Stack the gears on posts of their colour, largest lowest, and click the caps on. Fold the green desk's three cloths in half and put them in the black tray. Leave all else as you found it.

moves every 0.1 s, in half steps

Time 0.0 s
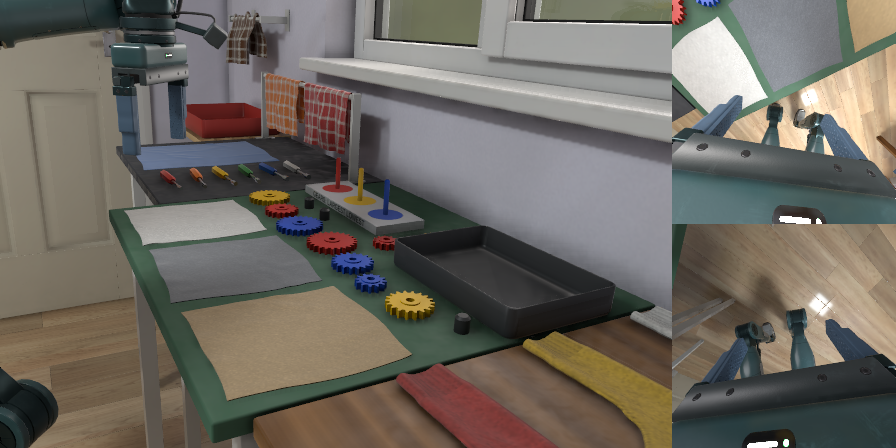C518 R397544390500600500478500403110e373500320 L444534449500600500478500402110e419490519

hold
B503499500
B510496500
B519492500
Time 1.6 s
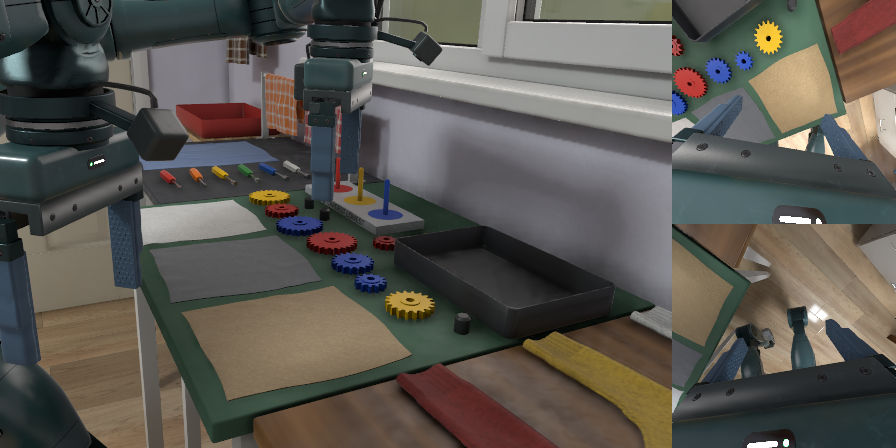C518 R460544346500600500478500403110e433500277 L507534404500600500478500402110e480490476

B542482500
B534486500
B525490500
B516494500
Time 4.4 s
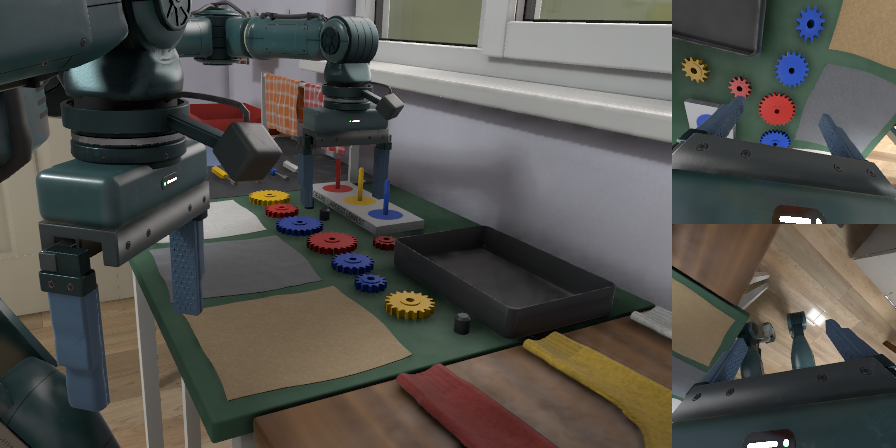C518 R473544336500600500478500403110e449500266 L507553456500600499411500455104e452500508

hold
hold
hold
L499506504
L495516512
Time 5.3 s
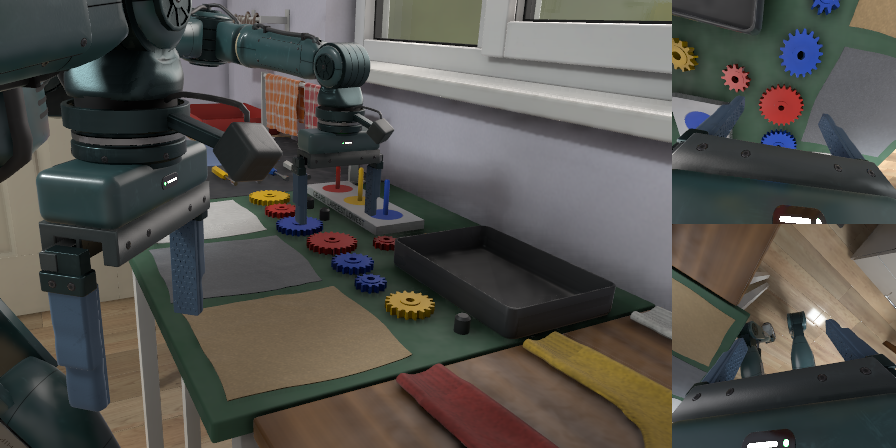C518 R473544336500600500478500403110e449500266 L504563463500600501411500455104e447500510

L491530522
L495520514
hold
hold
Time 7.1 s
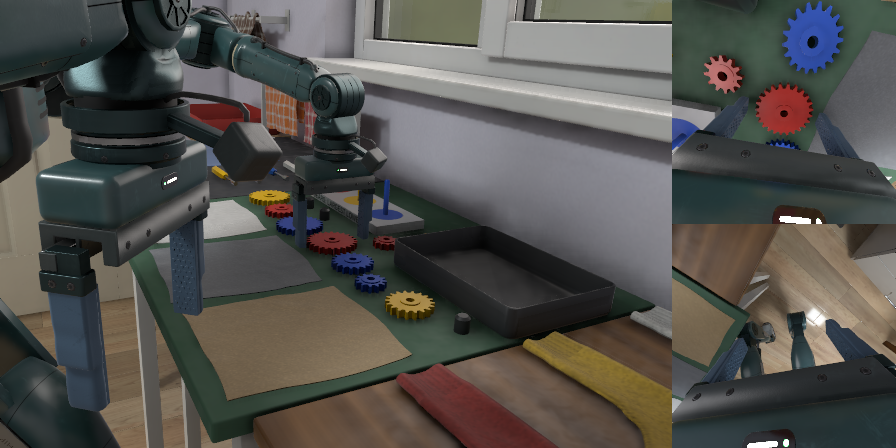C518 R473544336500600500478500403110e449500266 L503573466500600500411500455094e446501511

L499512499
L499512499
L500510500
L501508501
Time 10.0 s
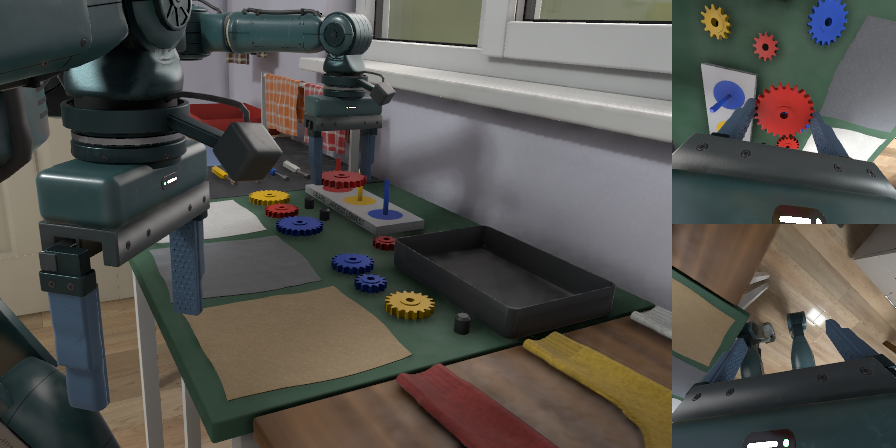C518 R473544337500600500478500403110e449500266 L506551480500600499411500455075e438499512

L519492590
L519492590
L514494588
L510498590
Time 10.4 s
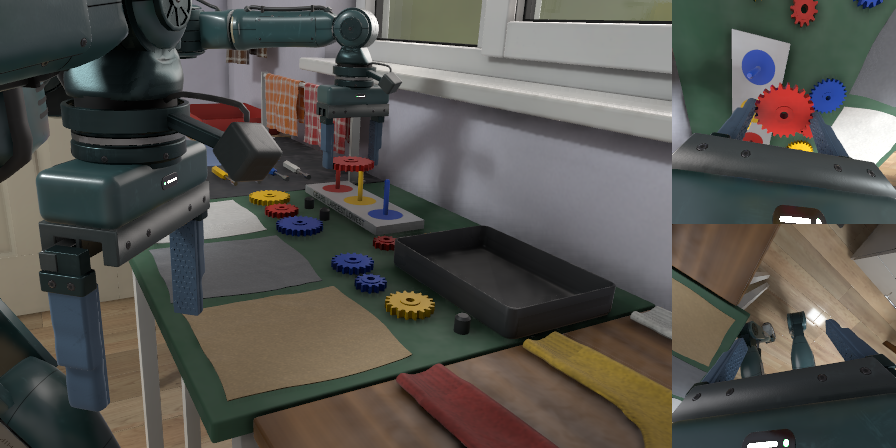C518 R473544336500600500478500403110e449500266 L510550497500600499411500455075e436498513

L507502590
L503504589
L500504575
L499502561503498500500
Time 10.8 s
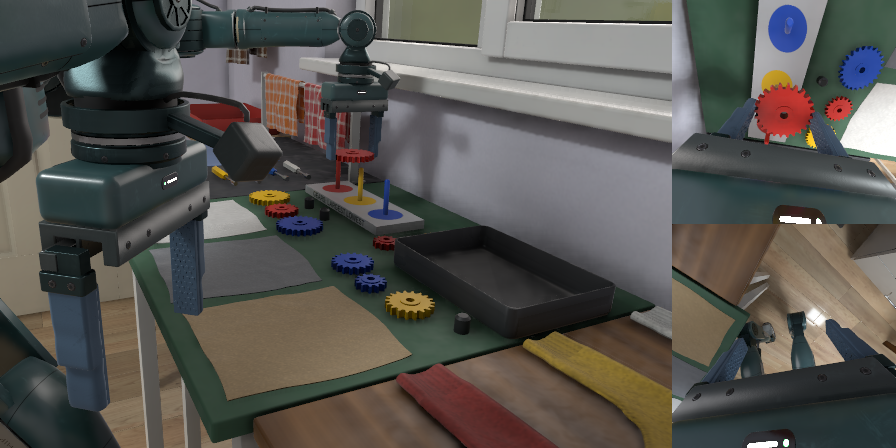C518 R473544337500600500478500403110e449500266 L510550516500600499411500455075e436498513

L499502543
L498502526
L501502511
L499500504
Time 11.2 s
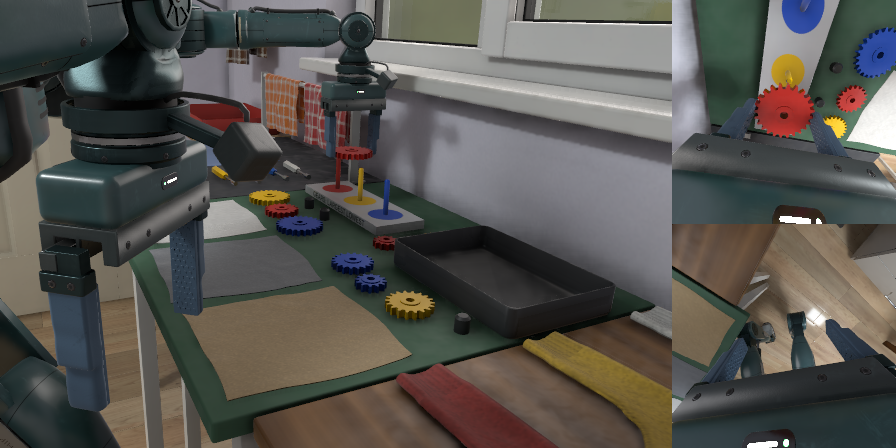C518 R473544336500600500478500403110e449500266 L510551524500600500411500454075e436498513

hold
hold
L499500504e499506501
L495500512e497506503
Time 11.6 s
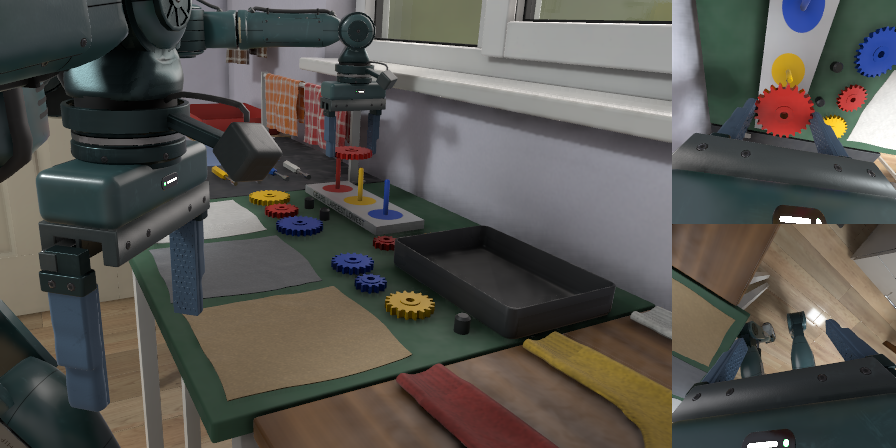C518 R473545336500600500478500403110e449500266 L510551525500600500411500454075e436498513

L490500520e494504503
L487498526
L483500533
L483502536499502501500
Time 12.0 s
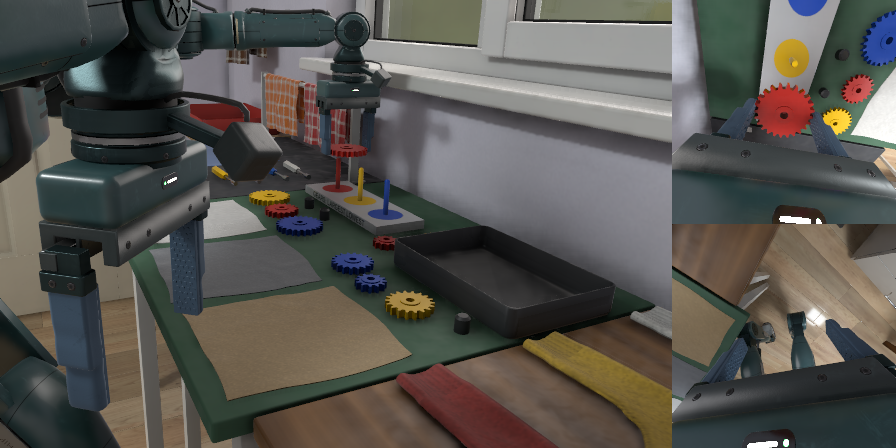C518 R473544337500600500478500403110e449500266 L508551529500600500411500454075e434499513

L485504532
L488508525
L494512516
L496512507
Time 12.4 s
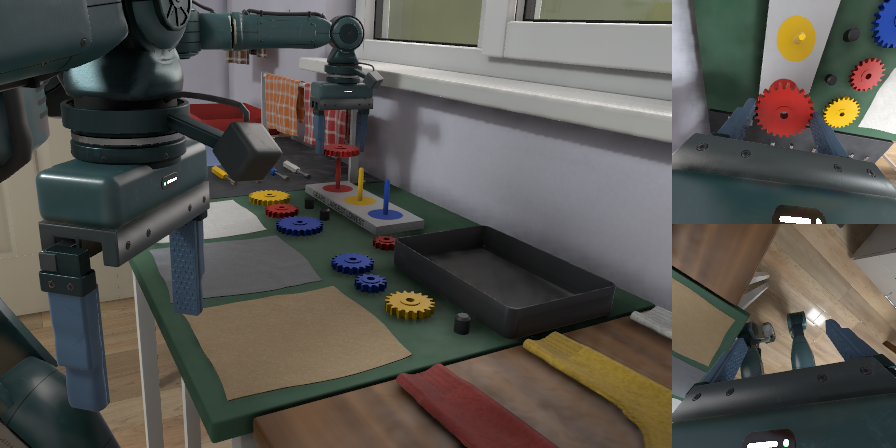C518 R473544336500600500478500403110e449500266 L505553536500600499411499455075e434498513

hold
hold
hold
L500502500
L500506500
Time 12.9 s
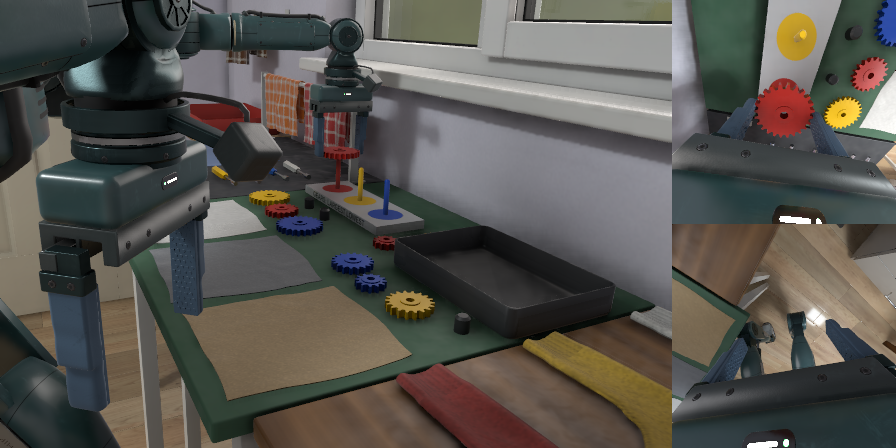C518 R473544336500600500478500403110e449500266 L504553536500600500411499455075e433498513

L500510500
L500512500
L500512500
L500512500
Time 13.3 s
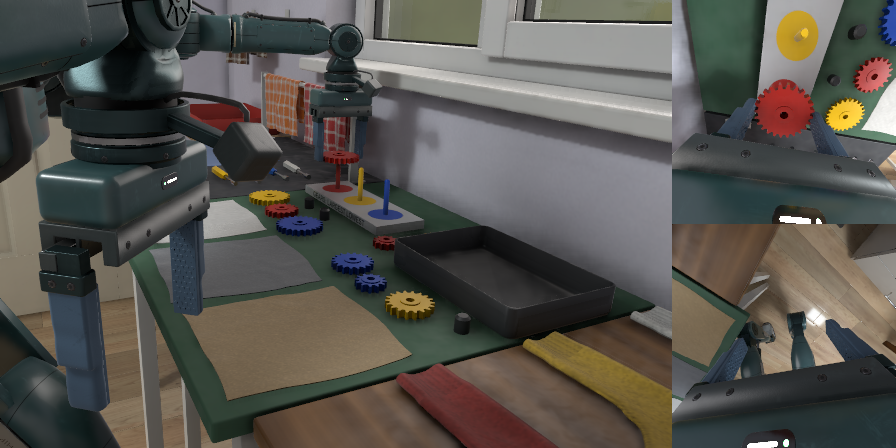C518 R473544336500600500478500403110e449500266 L504556536499600500411499455075e433498513

L500512500
L500510500
L500510500
L500512500
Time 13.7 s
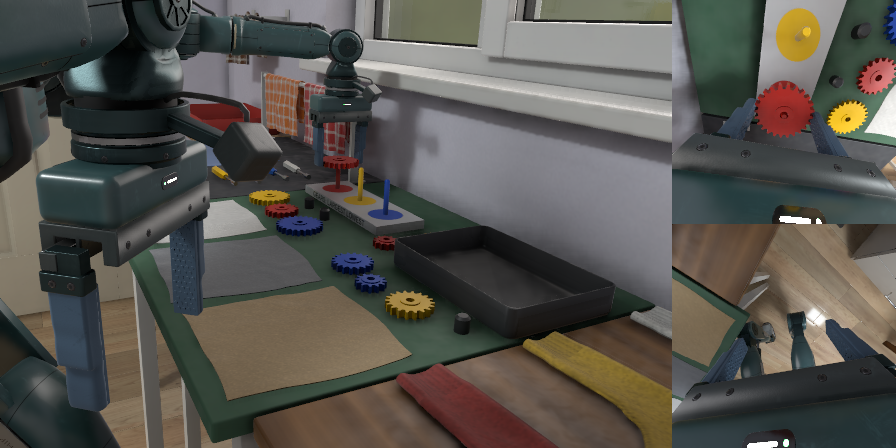C518 R473544336500600500478500403110e449500266 L504558536500600500411499455075e434498513

L500512500
L500510500
L500510500
L500512500
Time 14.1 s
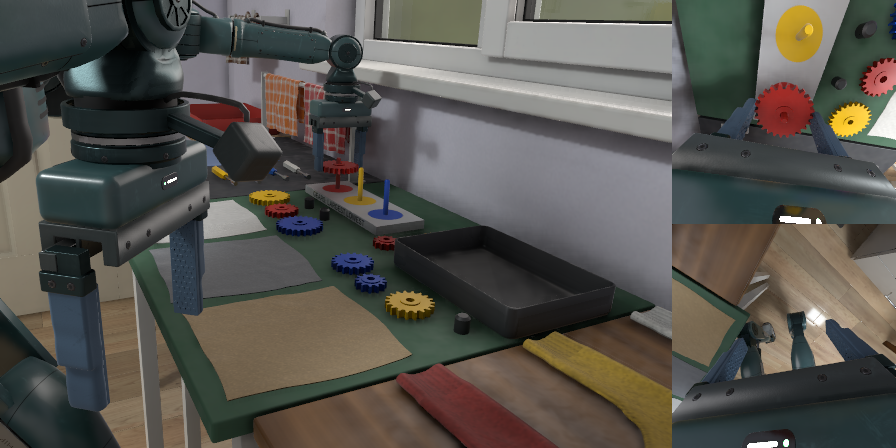C518 R473544336500600500478500403110e449500266 L504560536500600500411499455075e434498513

L500512500
L500512500
L500510500
L501510499
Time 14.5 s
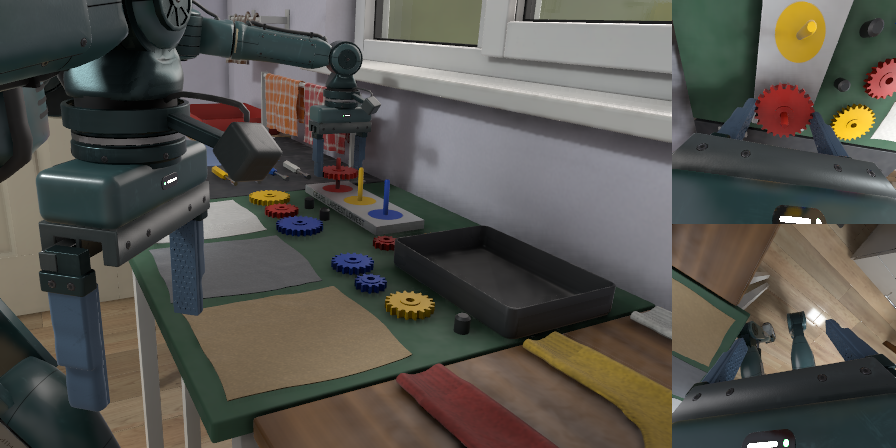C518 R473544336500600500478500403110e449500266 L504563536500600500411499455075e434499513

L501510499
L500512500
L500512500
L500512500
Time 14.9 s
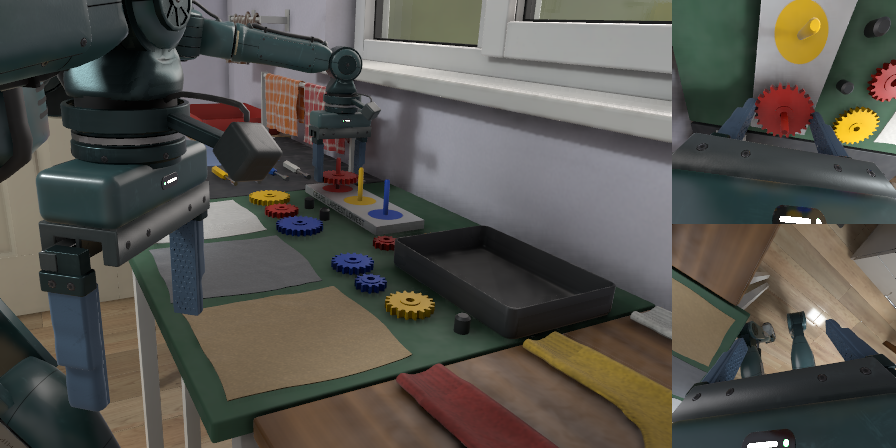C518 R473544337500600500478500403110e449500266 L504566536500600500411499455075e434499513

L500512500
L500512500
L500510500
L500510500
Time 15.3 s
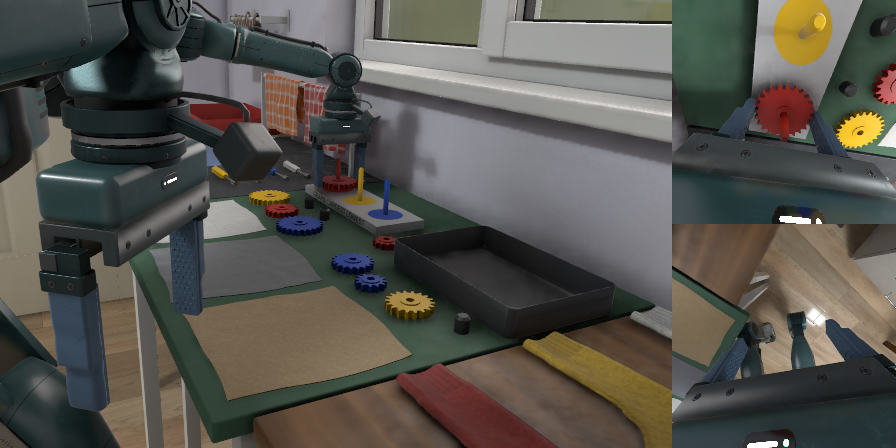C518 R473544336500600500478500403110e449500266 L504568536500600500411500455075e435499513

L500510500
L500510500
hold
L500500500
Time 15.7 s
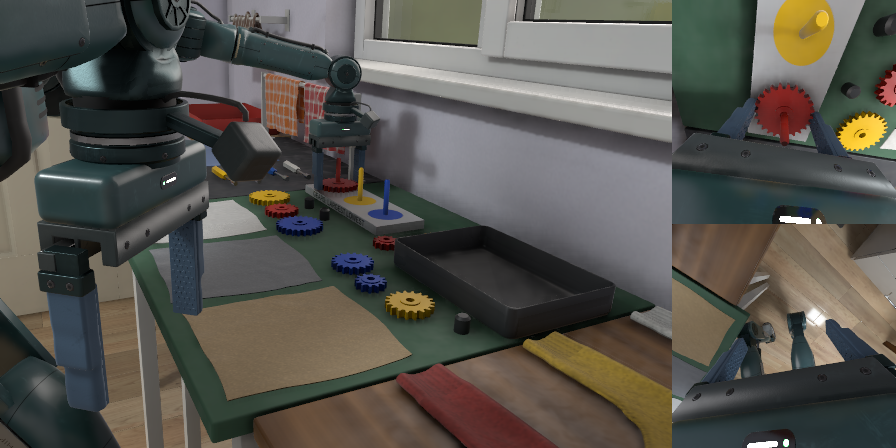C518 R473544336501600500478500403110e449500266 L504569536500600500411500455075e435499513

hold
hold
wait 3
L500500500500500500514
hold
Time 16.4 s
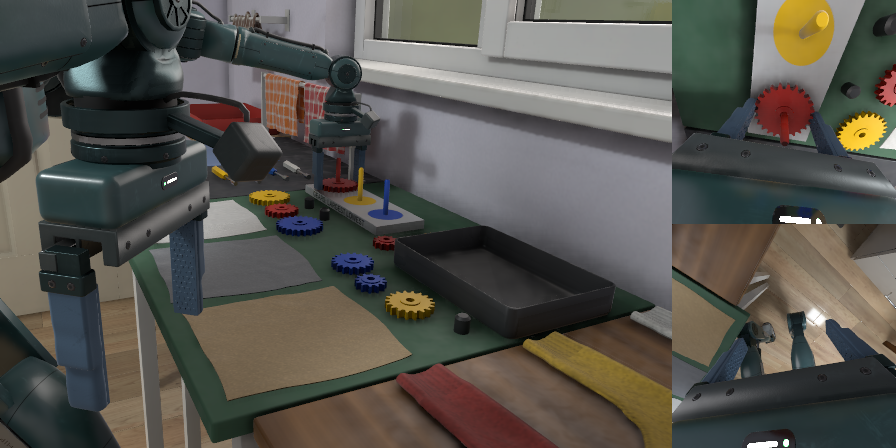C518 R473544336500600500478500403110e449500266 L504569536500600500411500455077e435499513

hold
hold
hold
hold
L500492500
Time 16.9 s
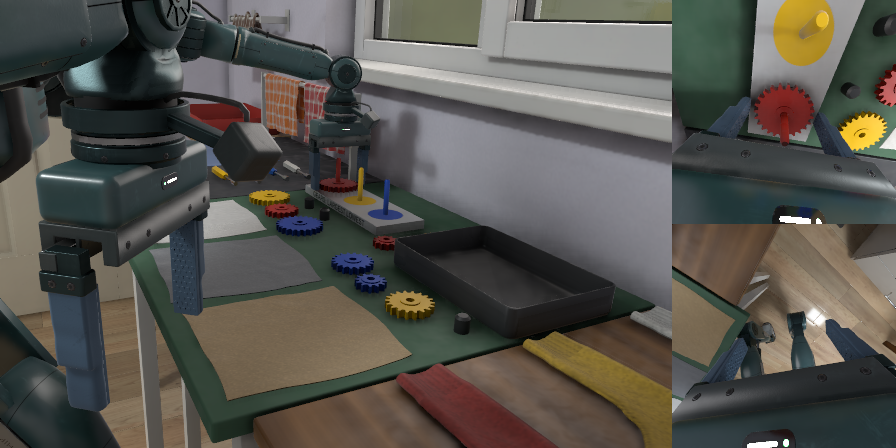C518 R473544336500600500478500403110e449500266 L504569536500600500411499455089e435499513

L500482500
L500468500
L500456500
L500440500
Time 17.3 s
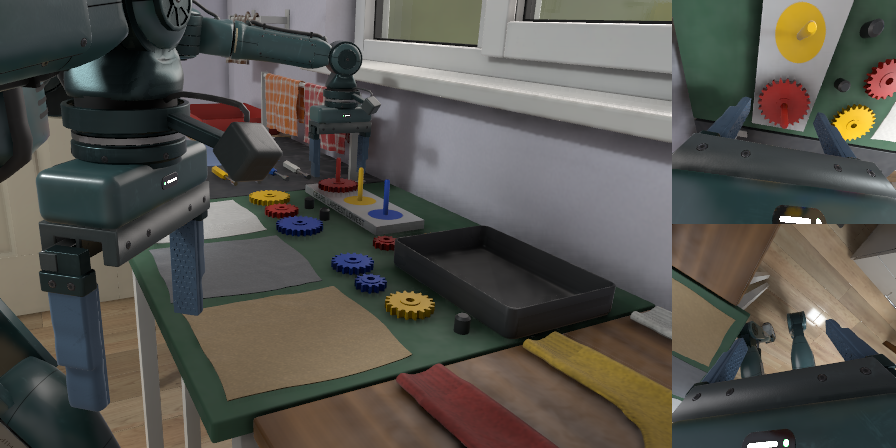C518 R473544336500600500478500403110e449500266 L504562536500600500411500455089e434498513

L496432499
L474440490
L447458481
L424480474
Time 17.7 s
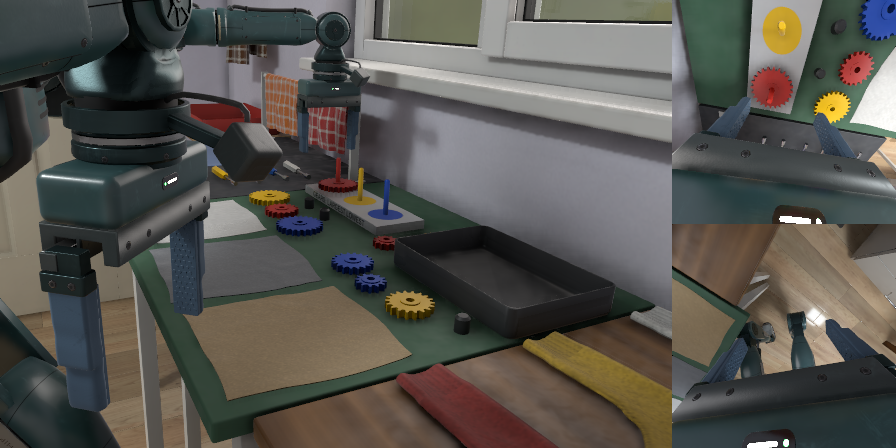C518 R473544336500600500478500403110e449500266 L499551534500600500411500455089e427497514

L416500470500500500503
L415510469e413496492
L416516470e413498486
L426536474e430500485
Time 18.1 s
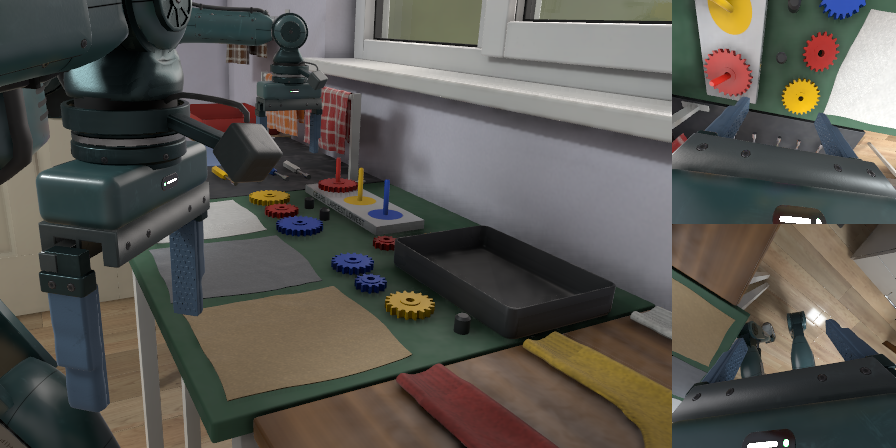C518 R473544336500600500478500403110e449500266 L479553527500600501411500455092e407495512

L444558479e447504487
L468570487
L486572495
L496562499
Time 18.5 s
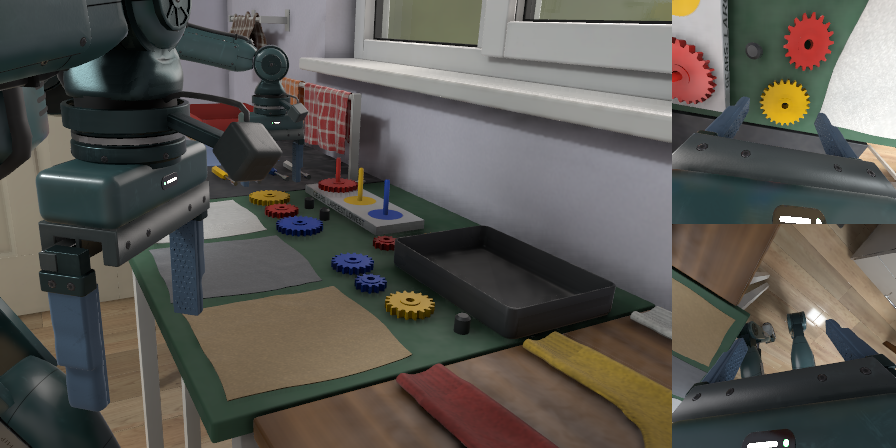C518 R473544336501600500478500403110e449500266 L473566525500600500411500455092e401496510

L500548500
L500532500
L500522500
hold
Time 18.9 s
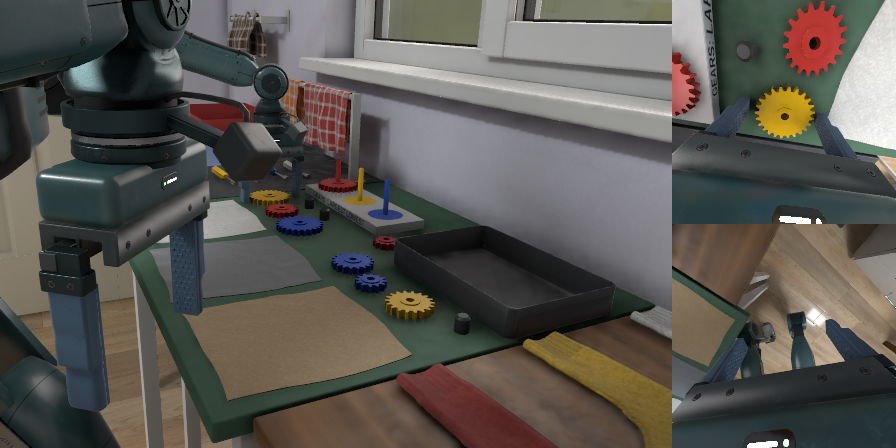C518 R473544336500600500478500403110e449500266 L473574525500600500411500455092e403496511

hold
L500500500
hold
L500500500500500500472
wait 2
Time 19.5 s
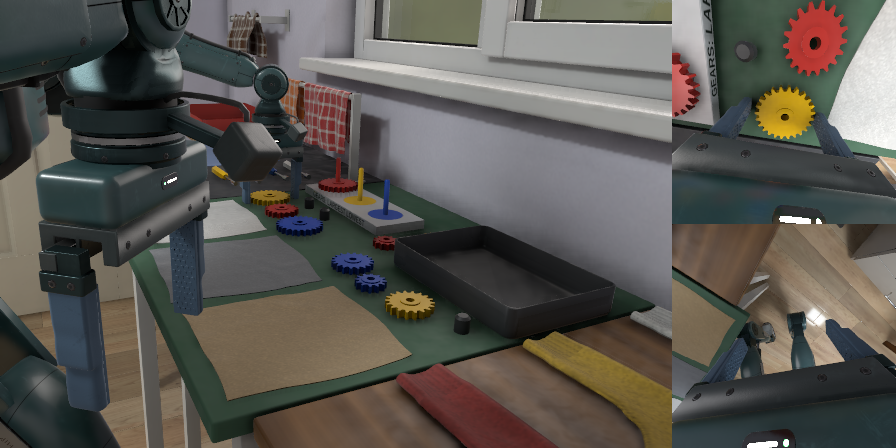C518 R473544336500600500478500403110e449500266 L473574525500600500411500455082e403496511

hold
hold
hold
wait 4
L500492500
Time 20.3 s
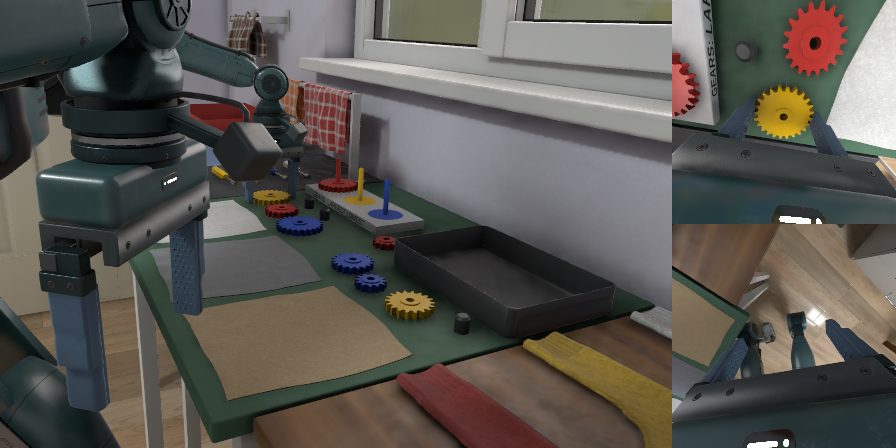C518 R473544336500600500478500403110e449500266 L473574525500600500411500455075e403496511

L500482500
L500468500
L500458500e487500496
L500444500e490500496
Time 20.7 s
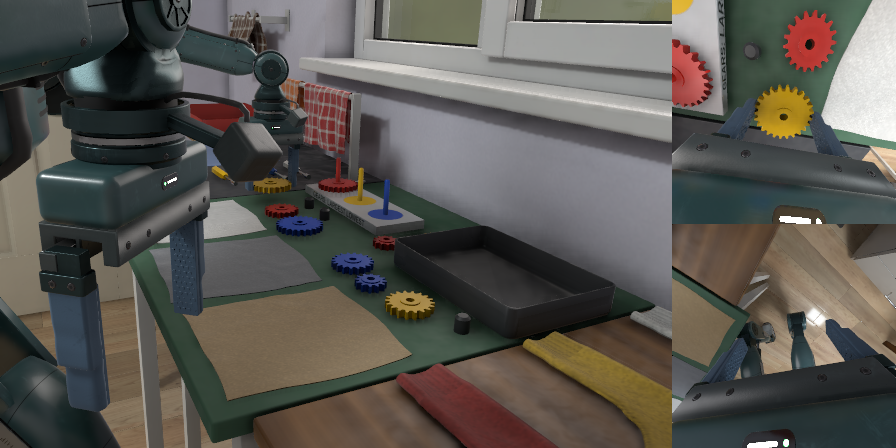C518 R473544336500600500478500403110e449500266 L473566525500600500411500455075e401496510

L501430501e490494496
L513424498e500494500
L528426493
L553450489
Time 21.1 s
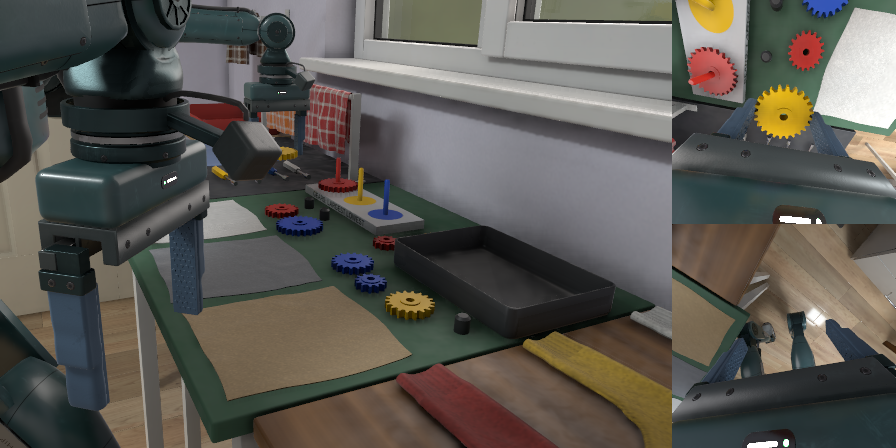C518 R473544336500600500478500403110e449500266 L477551524500600500411500455075e402495511

L573474485
L584492482
L588498480
L588502480501498499500
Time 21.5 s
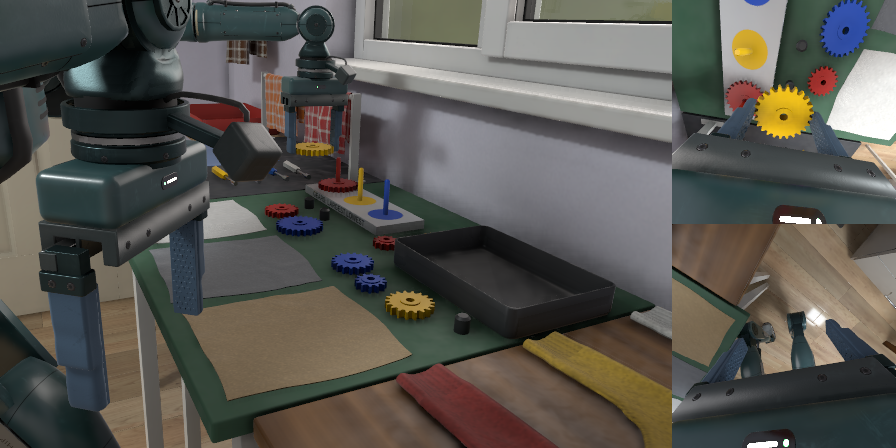C518 R473544337500600500478500403110e449500266 L493549520499600500411499455075e418495514

L587500481
L579500485
L570502485
L555510487
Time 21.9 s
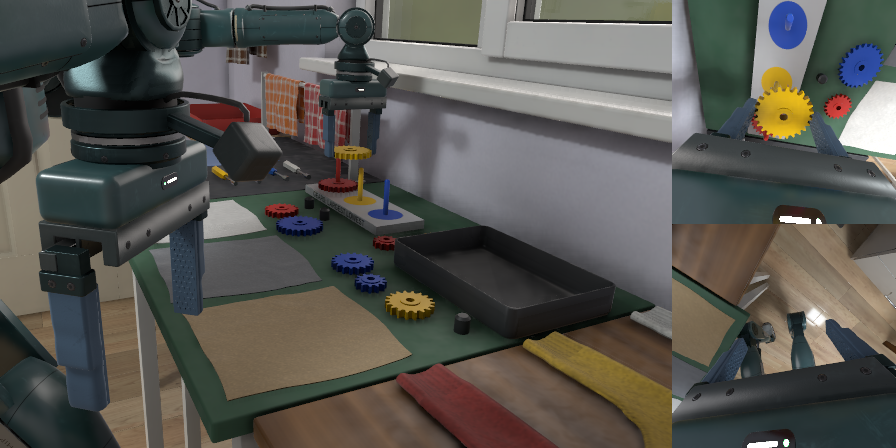C518 R473544336500600500478500403110e449500266 L511549516500600500411500454075e435498513

L538516491
L520518496
L508516500
L500510500
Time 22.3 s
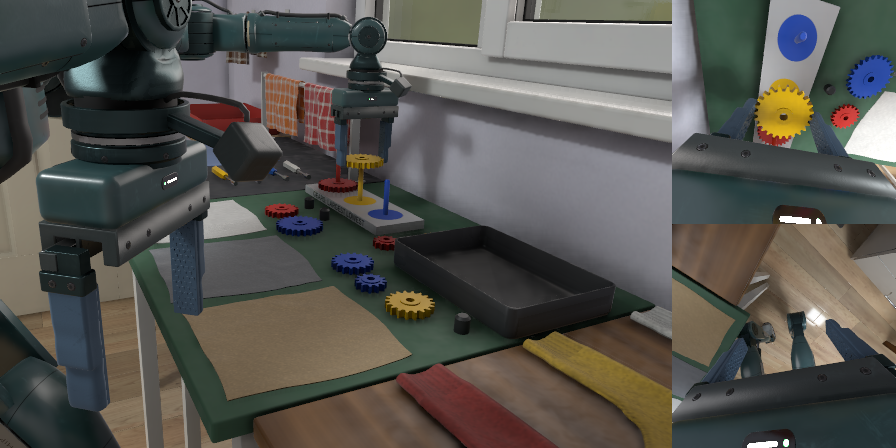C518 R473544336500600500478500403110e449500266 L515553516500600500411500454075e440499512

hold
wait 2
L500502500
L500506500
L500510500
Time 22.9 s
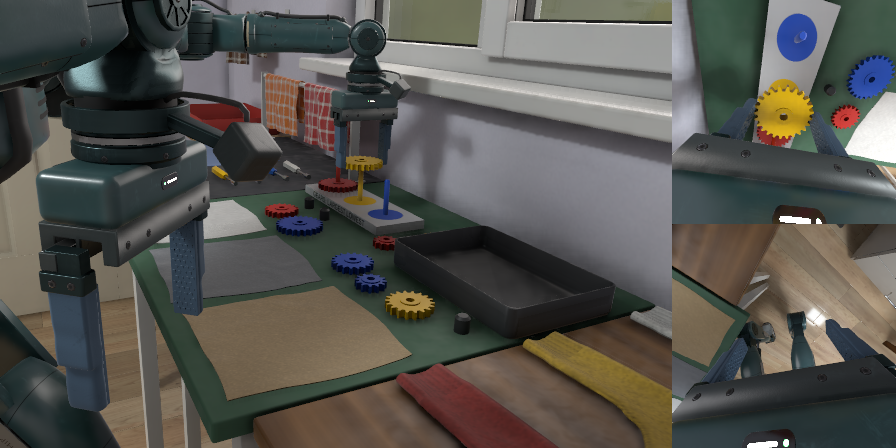C518 R473544336500600500478500403110e449500266 L515554516500600500411500454075e440499512

L500512500
L500512500
L500510500
L500510500
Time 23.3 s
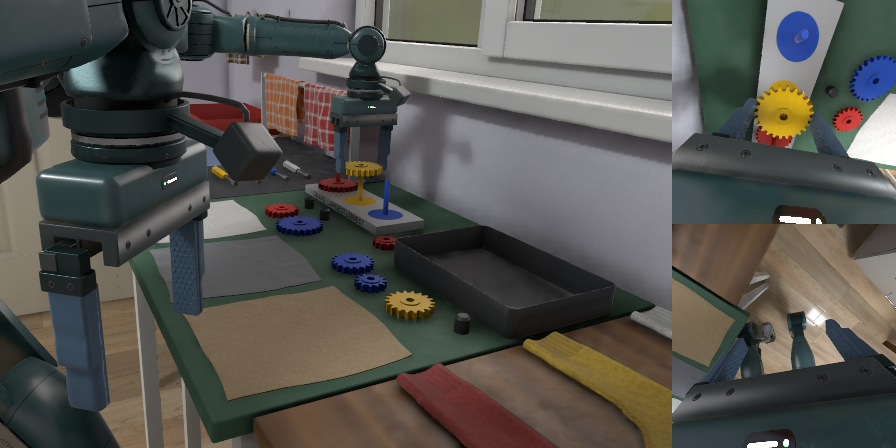C518 R473544336500600500478500403110e449500266 L515556516500600500411500454075e440499512

L500510500
L500512500
L500512500
L500512500
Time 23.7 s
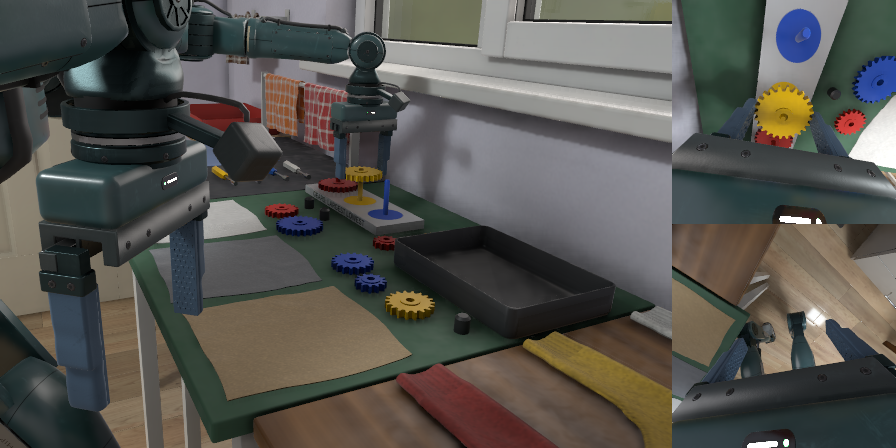C518 R473544336500600500478500403110e449500266 L515559516500600500411500454075e440499512

L500510500
L500510500
L501512499
L501512499
